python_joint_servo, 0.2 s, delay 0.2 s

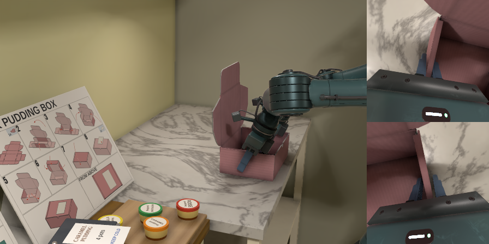R joints 63 32 -80 109 42 -96 73, 469 -124 20, 39 -17 -91, -3 -99 17, 26. L joints 91 32 -111 110 59 -67 86, 478 100 32, 40 -1 -91, -3 -100 0, 9. Torso joints 367. Base. Camera 189 1359 549, 34 -90 -29, -93 -36 1
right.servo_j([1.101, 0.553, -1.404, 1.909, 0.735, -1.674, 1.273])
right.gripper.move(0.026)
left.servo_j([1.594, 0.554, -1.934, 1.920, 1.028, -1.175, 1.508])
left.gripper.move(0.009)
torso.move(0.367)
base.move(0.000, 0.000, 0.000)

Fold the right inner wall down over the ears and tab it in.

right.servo_j([1.082, 0.604, -1.359, 1.962, 0.743, -1.610, 1.296])
right.gripper.move(0.030)
left.servo_j([1.605, 0.536, -1.938, 1.922, 1.034, -1.211, 1.510])
left.gripper.move(0.030)
torso.move(0.366)
